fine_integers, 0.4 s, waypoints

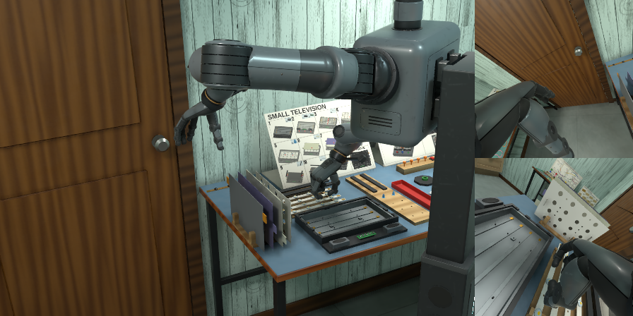R 413 -285 49, 1 2 -100, 51 86 2, 13, tips 17 25 107, 26 66 108, 6 43 74, -13 40 66. L 530 199 402, 0 1 -100, -100 0 0, 96, tips 17 13 122, 29 -106 123, 6 -107 125, -18 -107 121. Base. Camera -432 1310 968, 56 -73 -39, -81 -59 -5
41303,-28451,4912,8374,30221,381,1342,1735,2457,10739,2569,6564,10810,560,4333,7434,-1311,4017,6594,52986,19856,40156,-22155,22180,75,9600,1686,1265,12195,2906,-10598,12349,560,-10690,12459,-1799,-10702,12099,0,0,0

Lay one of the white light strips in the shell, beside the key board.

42402,-29037,3417,8340,30190,363,1336,1732,2505,10735,2569,6664,10910,560,4428,7492,-1311,4015,6715,52939,19880,40167,-22159,22184,75,9600,1685,1264,12196,2906,-10598,12349,560,-10690,12459,-1799,-10702,12099,6,0,4
